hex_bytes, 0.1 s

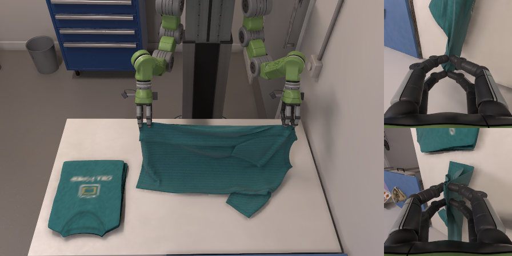R -162 1077 965, 1 85 -52, -2 52 85, 1, tips 18 -10 145, 18 7 144, -18 8 144, -18 -8 145. L 435 1076 981, 2 85 -53, -2 53 85, 0, tips 18 9 144, 18 -6 143, -18 -8 144, -18 6 143. Base. Camera 1336, 2 75 66, 100 -3 0

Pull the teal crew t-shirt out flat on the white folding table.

80189D8337D98057FFFFF8008008008008008008008008008008008007FF89F8307F4801806FFF800800800800800800800800800800800800800800800
